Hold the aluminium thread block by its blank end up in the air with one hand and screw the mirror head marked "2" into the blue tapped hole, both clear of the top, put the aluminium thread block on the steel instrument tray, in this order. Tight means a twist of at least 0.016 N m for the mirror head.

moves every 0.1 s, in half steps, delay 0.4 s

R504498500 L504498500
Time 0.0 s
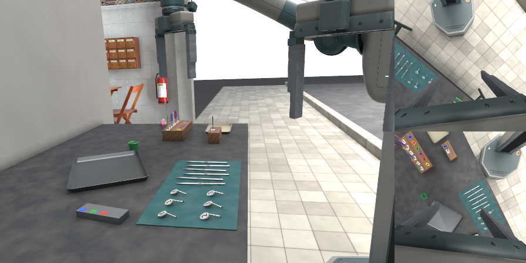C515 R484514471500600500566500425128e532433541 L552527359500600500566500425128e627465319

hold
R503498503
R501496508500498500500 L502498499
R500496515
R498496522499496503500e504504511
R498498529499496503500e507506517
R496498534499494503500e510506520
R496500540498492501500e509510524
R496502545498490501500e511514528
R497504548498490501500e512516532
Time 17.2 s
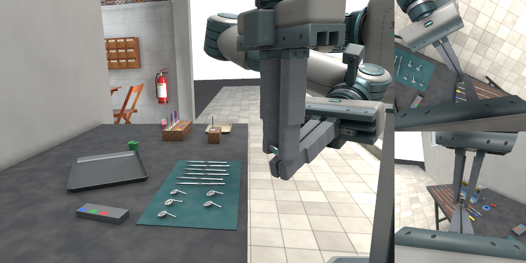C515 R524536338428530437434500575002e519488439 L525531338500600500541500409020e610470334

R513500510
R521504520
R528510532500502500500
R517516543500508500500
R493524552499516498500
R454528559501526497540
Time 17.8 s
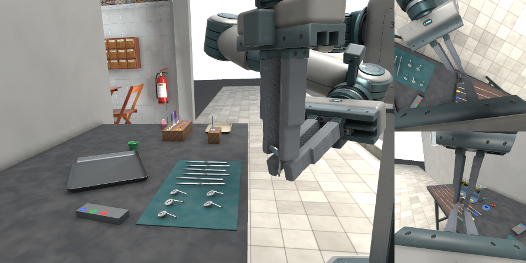C515 R525537338428530437434500575014e519488439 L525531338500600500541500409020e610470334

R420532564500536496540
R393536567502542495540 L503498501500480500500
R381538570502546493510e486526531 L503498501500446500500
R378538571502548495500e486524531 L503498501500412500500
R378538571500548496500e491524525 L503498501501394502500
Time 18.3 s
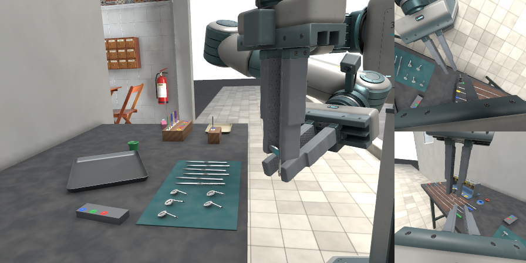C515 R523541348423531444442501581035e518492440 L525531338500600500541500409020e610470334

R379538571500548496500 L503498501499388503500
R379538571500548494500 L503498501498386501500
R380538573502546493500 L503498501500384500500
R380538573502546493500 L503498503500384500500
R380536573502546495500 L505498502501384502500
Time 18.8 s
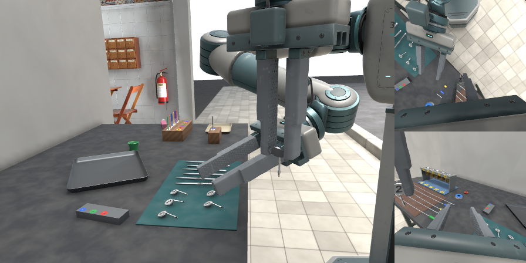C515 R499549361411535472471502596060e516497447 L525531338500600500578500437020e610470334

R384538571502546495500 L504498500500386500500
R388536570500546496500 L504498500500386500500
R394534565500544496500 L504498500500386500500
R412530556500536496500 L503498501498386501500
R440518539501526497500 L503498501498384501500
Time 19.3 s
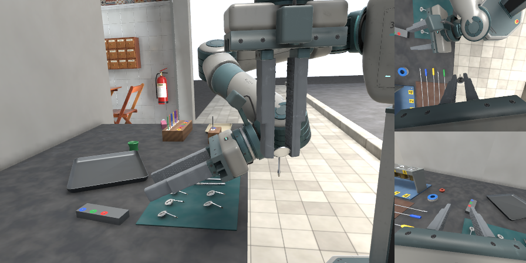C515 R476557374408539500501501600060e514502451 L525531338500600499600500506020e610469334

R466510524499514498500 L504498500501384502500
R481504512500508500500 L504498500501384502500
R490500506500504500500 L504498500501386502500
R493500505 L503498501498386501500
R497498503500502500500 L503498501498386501500
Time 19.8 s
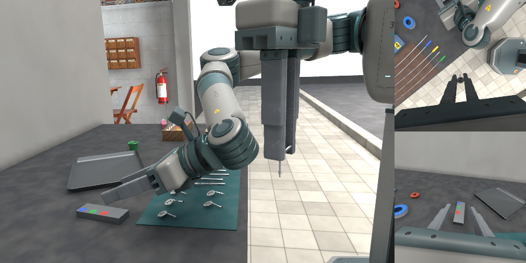C515 R454564388414542528531500595060e516507449 L525531338501600499557500582020e610468334

L503496501498384501500
L503496501500384500500e494494511
L504496500500386500500
L504498500500386500500
L504500500500386500500
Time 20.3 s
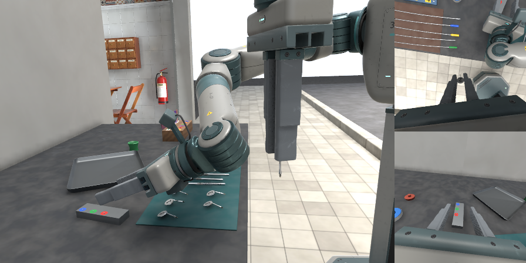C515 R451565389415542531534500594060e517508449 L525531338501600499480501598020e610467334

L503498501498384501500
L503498501498384501500
L503498501498384501500
L503498501501386502500
L504498500501386502500
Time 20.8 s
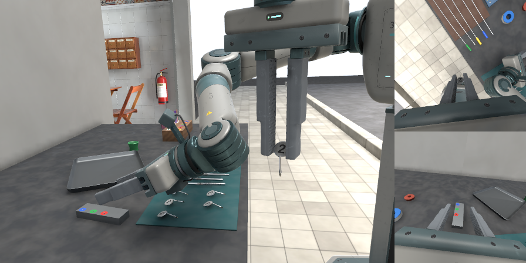C515 R451565389415542531534500594060e517508448 L525531338501600500419501559020e610465335

L504498500500386500500
L504498500500404500500
L503498501500440500500
hold
L504498500500492500500
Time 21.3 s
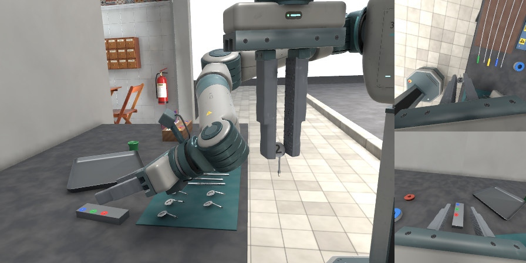C515 R451565389415542531534500594060e517508448 L525531338500600500404500473020e610464335

hold
hold
R502508499e506502489
R502518499
R504534499 L503498501
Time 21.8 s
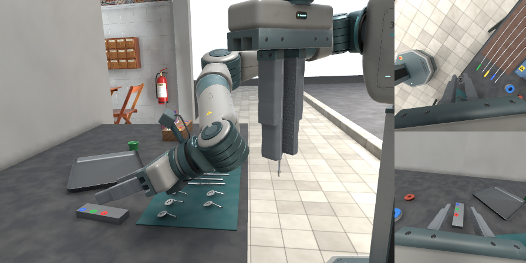C515 R451565389415542531534500594060e517508448 L525531338500600500419500442020e610463335

R504546500
R504548500498500501500
R503544501
R503530501
R503520501500500500500
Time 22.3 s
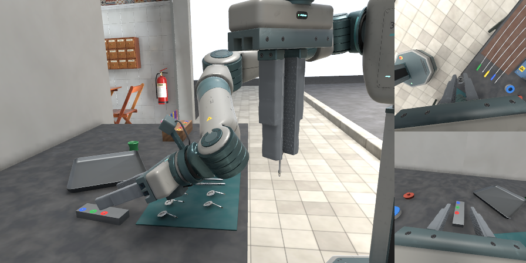C515 R451569389415542531534500594060e517509447 L525531338501600500419501442020e610463335

R504512500
R504506500
R503502501
hold
hold
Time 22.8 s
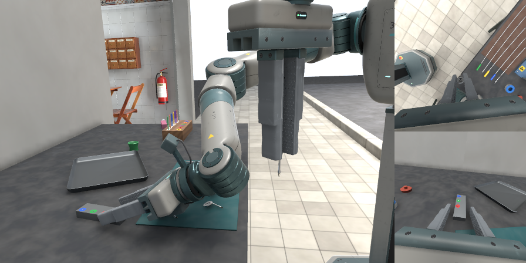C515 R451577389415542531534500594060e519514446 L525531338501600500419501442020e610463335

hold
hold
R502498499500500500460
R502498499500500500460
R502498499500500500460
R504496500500500500490
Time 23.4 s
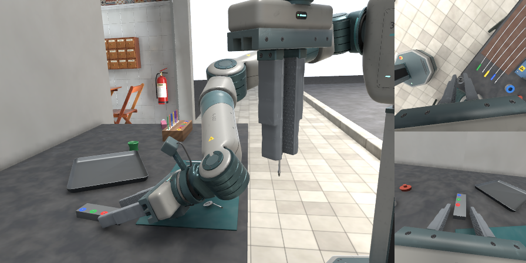C515 R452578389415542531534500594060e520515446 L525531338501600500419501442020e610463335

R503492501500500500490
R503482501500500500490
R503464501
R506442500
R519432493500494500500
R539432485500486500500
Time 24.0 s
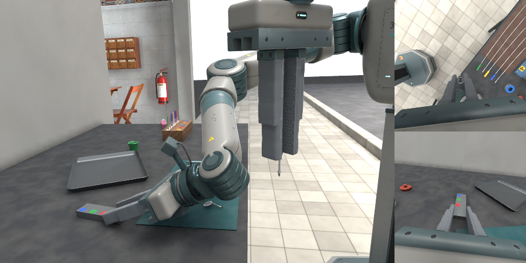C515 R452578389415542531534500594035e520515445 L525531338501600500419501442020e610463335

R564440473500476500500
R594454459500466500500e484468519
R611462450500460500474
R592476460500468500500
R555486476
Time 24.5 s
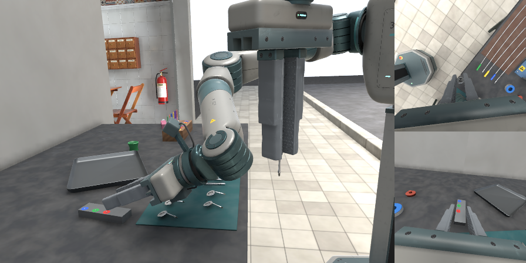C515 R454568388414543528532500595036e517509449 L525531338501600500419501442020e610463335

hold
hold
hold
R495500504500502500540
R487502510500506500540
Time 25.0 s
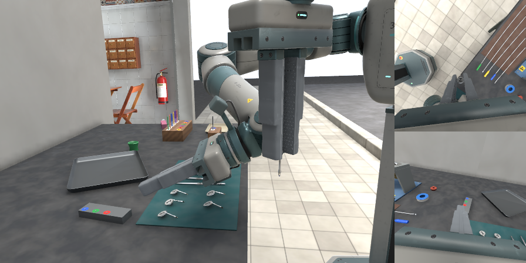C515 R471560380410543508510501600000e514504453 L525531338501600500419501442020e610463335

R471508518500512500540
R458514525500516500529
R445518530501520502500
R440520532501522502500
R441522531501522502500
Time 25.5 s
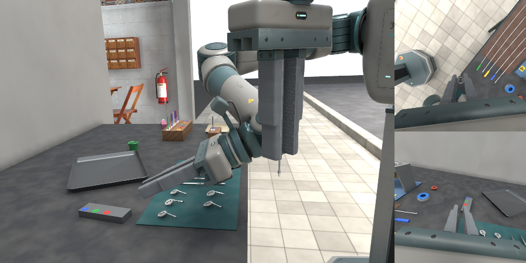C515 R471561380410543509510501599030e514504452 L525531338501600500419501442020e610463335

R449524529500520500500
R464528523500514500500
R476530516500510500500
R488534509
R497534503
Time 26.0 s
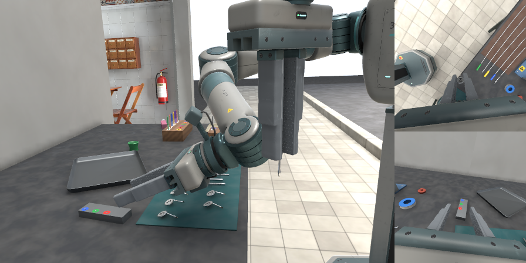C515 R459565385412542522524500597059e515507451 L525531338501600500419501442020e610463335

R503532501
R503526501
R503520501
R503516501
R502510499
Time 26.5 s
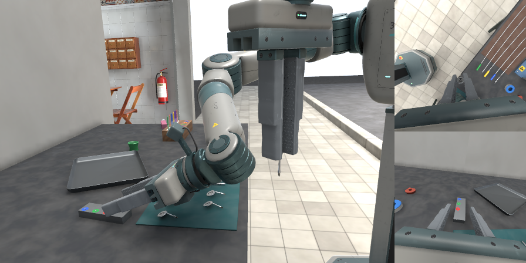C515 R454572389414542528531500595059e517512449 L525531338501600500419501442020e610463335

R502506499
hold
hold
hold
R500498504500502500500
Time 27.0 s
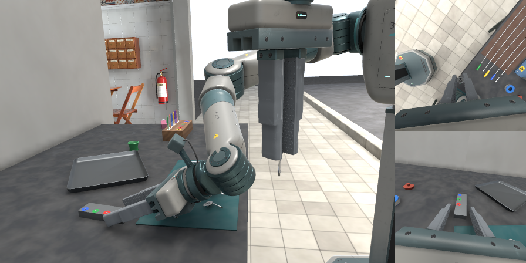C515 R454577389414542528531500595059e519515448 L525531338501600500419501442020e610463335

R497498508500504500460
R497498508500504500460
R498496505500502500460
R501496502500500500490
R501496502500500500490
R501486502500500500490
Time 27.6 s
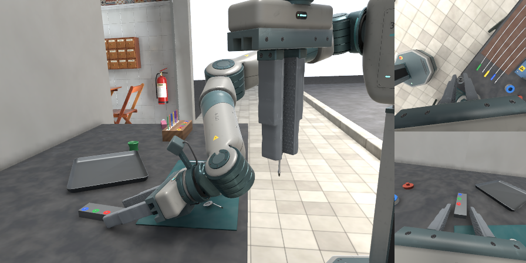C515 R454578389414542529532500595045e519515448 L525531338501600500419501442020e610463335

R503474501
R504454499
R509438496499498503500e489462504
R526432490499492503500
R548434479501482502500
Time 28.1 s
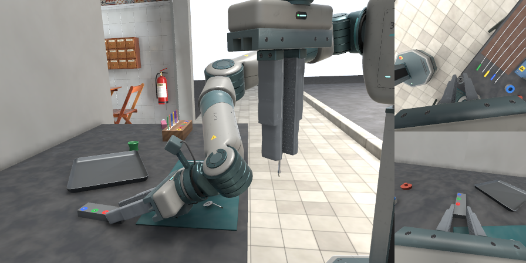C515 R453577389415543530533500595035e519515448 L525531338501600500419501442020e610463335

R579444465500472500500
R602454454500464500500
R622464444500458500500
R629468441501454502500
R632468438501452502500
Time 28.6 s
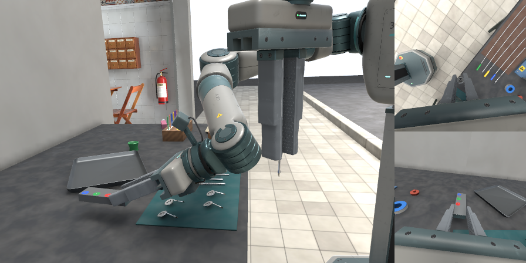C515 R456567388413543526528501596035e516508451 L525531338501600500419501442020e610463335

R635470439500452500500
R635468439500452500500e503476481
R637468438500452500500
R636468436500452500500
R639470437500452500500
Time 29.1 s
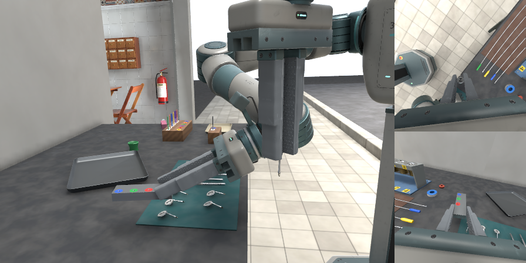C515 R482559376409542496496501600035e513503454 L525531338501600500419501442020e610463335

R639470437500452500500
R638470440500452500500
R633468444500454500500
R622466450500458500500
R594460461501468502500
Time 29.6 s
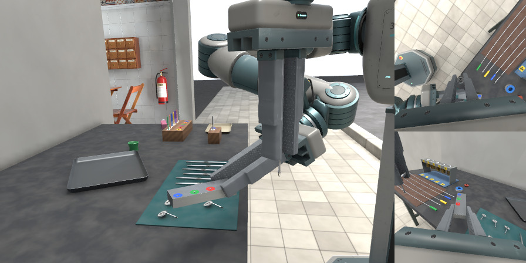C515 R509553363416543466463501593035e514499449 L525531338501600500419501442020e610463335

R566458472500476500500
R537464485
R519472493498494501500
R508482499
R503488501
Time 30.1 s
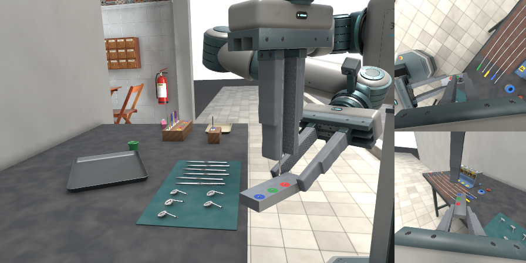C515 R533546353430543443437500578035e517495442 L525531338501600500419501442020e610463336

hold
hold
hold
L503500501
L502502499
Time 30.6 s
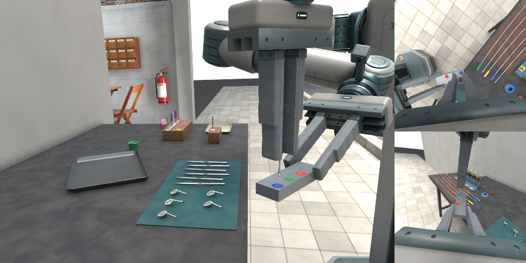C515 R537542351432543440434501575035e518492441 L525531338501600500419501442020e610463335

L499506498
L499508498
L499512498
L502514499
L503512501
L503508501
hold
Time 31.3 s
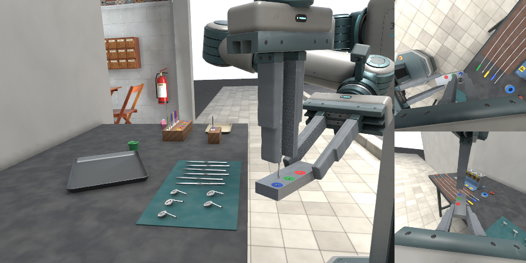C515 R536542351432543440434500575035e518491441 L524532338501600500419501442020e610464336

hold
hold
L504500500500524500500
L504500500500550500500
L504500500500584500500
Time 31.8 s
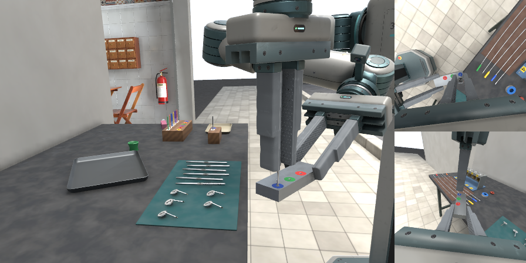C515 R536542351432543440434500575035e518491442 L524535338501600501419501442020e609465336

L503500501500610500500
L503500501501628502500
L503500501501638502500
L503500501501640502500
L503500501501642502500
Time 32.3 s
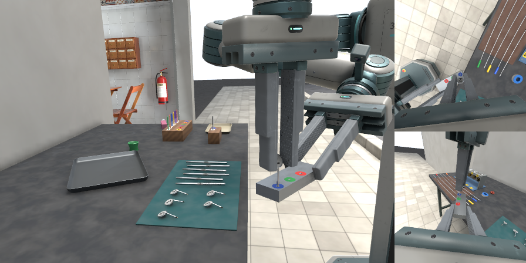C515 R537542351433543440434500575035e518491442 L524535338501600501405501468020e609466336

L503500501500642500500
L503500501500642500500
L503498501501642502500
L503498501503642501500
L504498500502642499500
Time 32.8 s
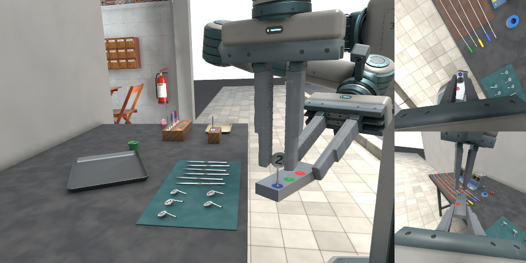C515 R536542351432543441434500575035e518491442 L524535338501600500420500560020e609468335

R503496501 L503496501502642499500
L503496503500640500500
L503496503502640499500
L505496502503640501500
L505496502502640499500
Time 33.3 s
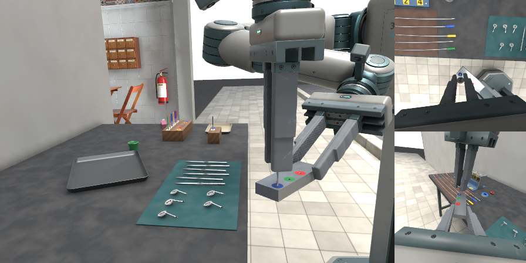C515 R536542351432543441434500575035e518491442 L524534338501600500508500600020e609470335

L504494500502636499500
L503494501502628499500
L503494503502606499500
L503496503502582499500
L505496502500550500500
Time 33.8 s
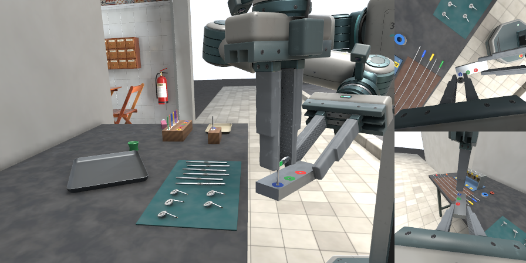C515 R536542351432543440434500575035e518491441 L524534338501600500588499547020e609471334

L504496500
hold
hold
hold
hold
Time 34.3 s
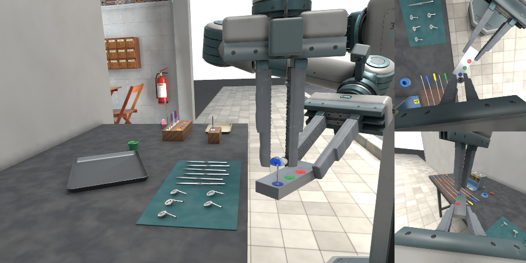C515 R536542351432542440434501575035e518491441 L524534338501600500599499487020e609472334

hold
hold
L503494501
hold
hold
L504494500500500500516
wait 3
L503500503499494498500
L503500503499454498500
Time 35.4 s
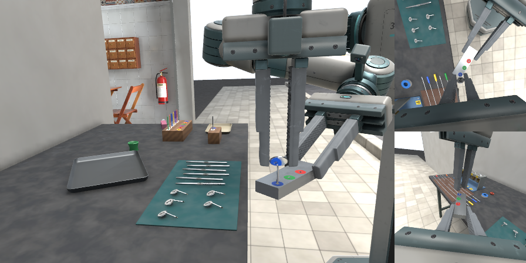C515 R536542351432542440434501575035e518491441 L524534338501600500599499484022e609472334

L503500503500410500500
L503500501498374501500
L503500501498358501500
L503500501498354501500e496494506
L503500501498354501500
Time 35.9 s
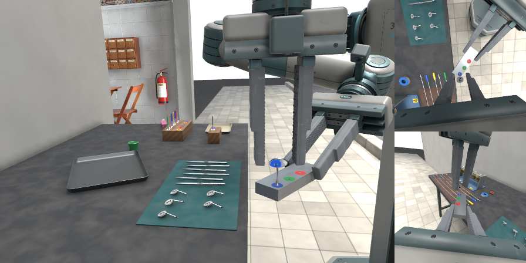C515 R536542351432543441434500575035e518491441 L524534338502600500600498496036e609472335

L503500501498354501500
L503502501500354500500
L503500501500354500500
L503500501498354501500
L503500501498352501500
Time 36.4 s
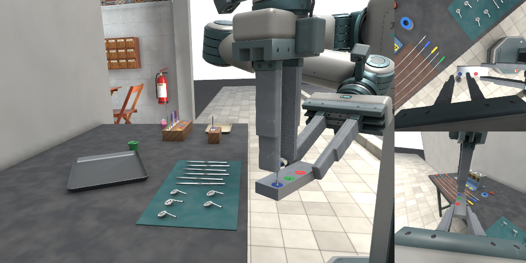C515 R536542351432543441434500575035e518491441 L524534338501600500558499582036e609470335

L503502501498352501500
L504502500500352500500
L503500501500358500500
L503500501499376498500
L503498501497400499500
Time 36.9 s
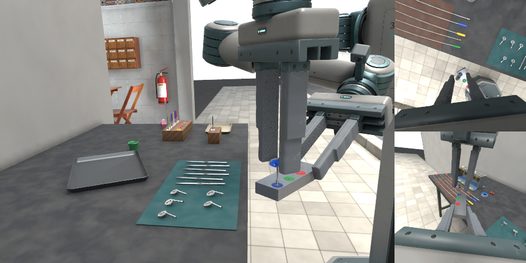C515 R536542351432543441434500575035e518491441 L524535338501600500459500591036e609469335

L503498503498438501500
L503498501498468501500
L504498500
hold
hold
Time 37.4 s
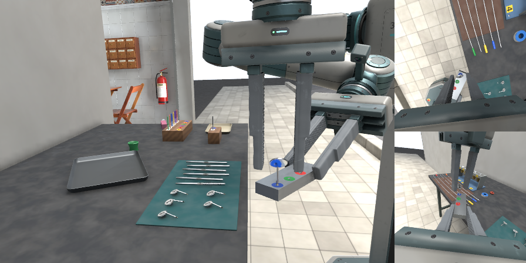C515 R536542351432543441434500575035e518491441 L524535337501600500403501525036e609468335

hold
hold
L503498501500500500464
hold
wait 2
L503498503500508500500
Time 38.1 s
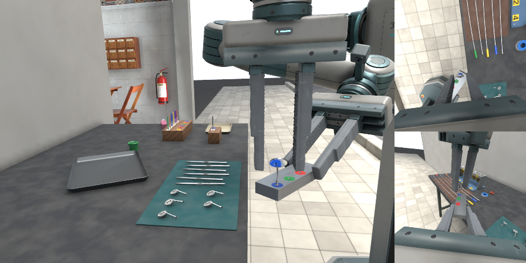C515 R536542351432543441434500575035e518491441 L524535337501600500401501516036e609468335

L503498503500546500500
L503498503503592501500
L503498503503626501500
L504498500503640501500
L504498500503644501500
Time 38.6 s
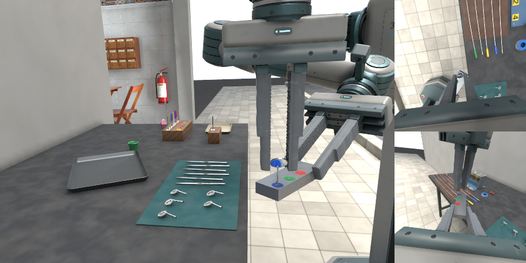C515 R536542351432543440434500575035e518491441 L524535337501600500402501518020e609468335

L504498500502646499500
L503498503502648499500
L503498503502642499500
L503498503502616499500
L504498500502586499500
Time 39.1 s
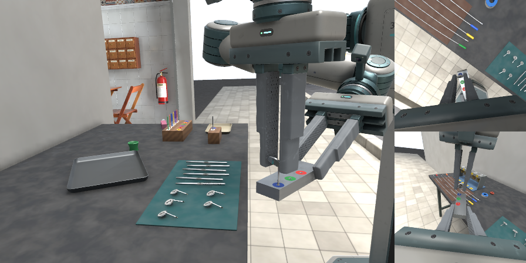C515 R537542351432543440434500575035e518491441 L524535337501600500452500588020e609470334

L504498500502562499500
L504498500502552499500
L504498500502548499500
L504498500500554500500
L504498500500580500500
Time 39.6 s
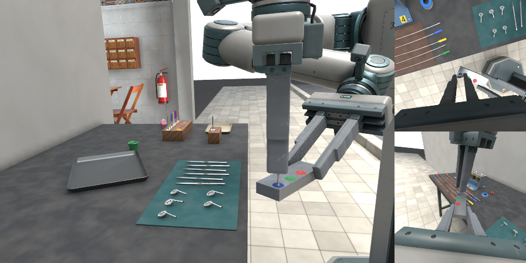C515 R537542351432543440434500575035e518491441 L524535338501600500534500594020e609471335

L504498500502610499500
L504498500502632499500
L504498500502638499500
L504498500502624499500
L504498500502600499500
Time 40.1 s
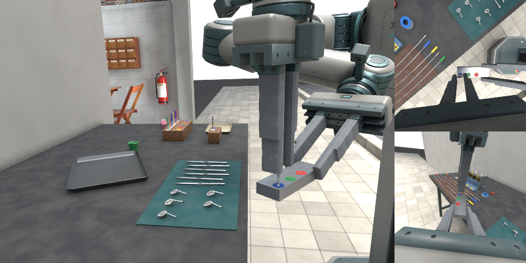C515 R537542351433543440434500575035e518491442 L524535338501600500571500570020e609472334

L504498500500564500500
L503498501500532500516
hold
hold
L503498503
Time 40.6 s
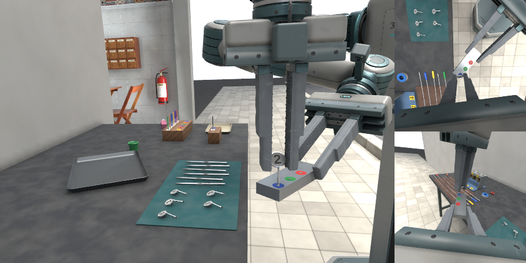C515 R536542351433543440434500575035e518491442 L524535338501600500600499492020e609473334

L503498503500492500500
L503498501500454500500
L503498501499410498500e494496511
L503498501497374499500
L503498501497360499500
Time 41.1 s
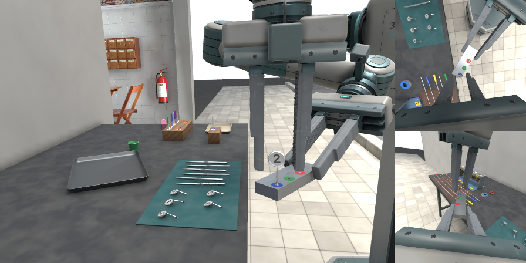C515 R536542351432543441434500575035e518491441 L524535338501600500599499483036e609473334

L503498503498354501500
L503498501498354501500
L504496500498354501500
L503496501498354501500
L503496501498354501500
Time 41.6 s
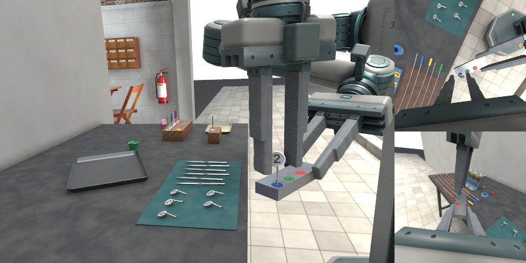C515 R536542351432543441434500575035e518491441 L524535338502600500586499551036e609472335

L503498501498352501500
L503498501498352501500
L503498501498352501500
L503498501498354501500
L503498503500358500500e495490508
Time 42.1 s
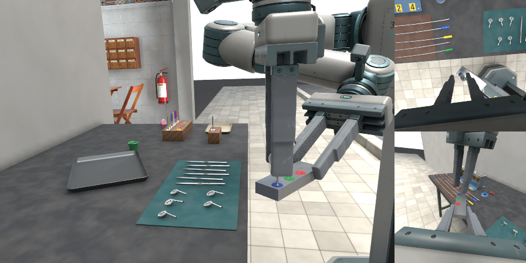C515 R536542351432543441434500575035e518491441 L524535338501600500500500600036e609470335

L503498503500374500500
L503498501500398500500
L503496501498436501500
hold
L503498501500490500500
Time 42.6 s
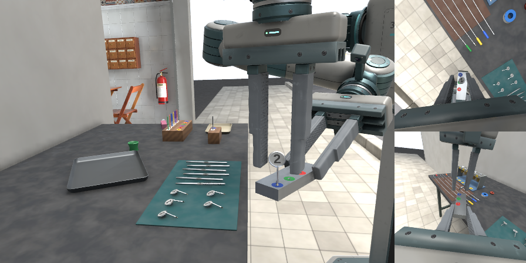C515 R536542351432543441434500575035e518491441 L524535338501600500419500559036e609469335

L504498500
hold
L503498503500500500500
hold
hold
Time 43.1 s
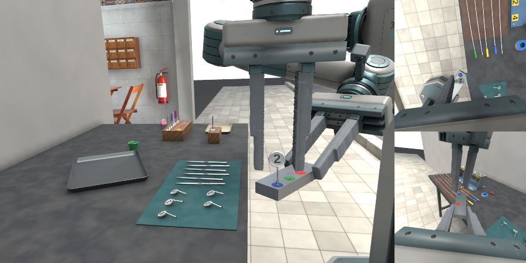C515 R536542351432543440434500575035e518491441 L524535337501600500401500516036e609467335

L503498501500500500464
hold
hold
hold
L503498501500524500500
L503498501500570500500
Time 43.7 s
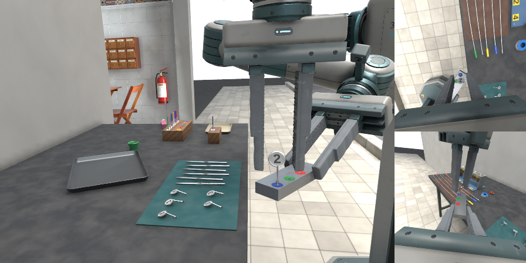C515 R536542351432543441434500575035e518491441 L524535338501600500401501516025e609467335

L503498501501612502500
L504498500501636502500
L504498500501642502500
L504498500501646502500
L503498501503646501500
